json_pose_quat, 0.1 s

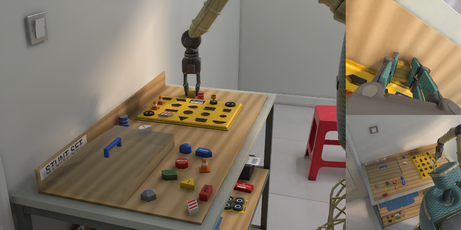R 776 -468 835, 0 0 -100, -99 -15 0, 33. Camera 295 1398 1512, 27 -88 -38, -96 -28 -3
{"arm": {"position": [0.776, -0.468, 0.835], "rotation": [0.001, -0.759, 0.651, 0.001], "gripper": 0.033}}

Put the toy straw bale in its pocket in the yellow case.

{"arm": {"position": [0.776, -0.467, 0.835], "gripper": 0.024}}
